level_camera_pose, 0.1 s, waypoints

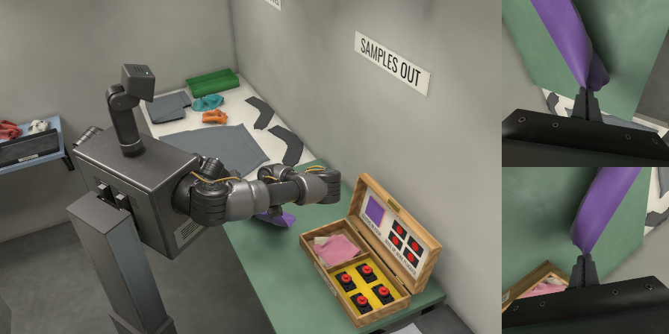R -6 1234 1303, 23 86 46, -15 -44 89, 2. L -167 1234 1430, 40 86 33, -90 44 -6, 2. Base. Camera 1376, -6 61 79, 100 9 0
R499808576523586546485456589002 L458808607540586533410544494002 B500500500

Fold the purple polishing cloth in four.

R494813570521588543486459590000 L454813602537588531409541492000
